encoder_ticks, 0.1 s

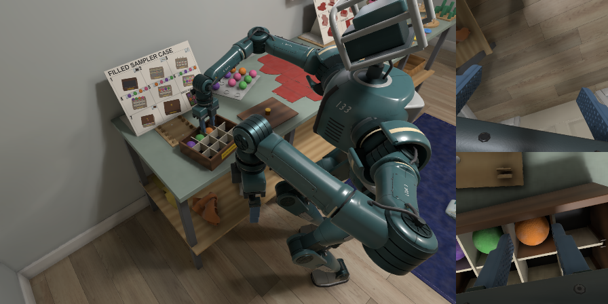R joints 101 43 -113 86 -81 75 84, 519 -256 63, 0 0 -100, -69 -72 1, 45. L joints 125 58 -102 106 -67 101 -131, 408 274 268, 0 0 -100, 0 100 0, 110. Torso joints 264. Base. Camera 473 682 842, -2 -70 -71, -100 7 -4
3192,2540,763,3030,1126,2906,3006,45,3465,2708,885,3256,1281,3203,553,110,264,0,0,2048

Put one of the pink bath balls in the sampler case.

3199,2542,767,3032,1130,2914,3006,45,3465,2708,885,3256,1281,3203,553,110,265,0,0,2048
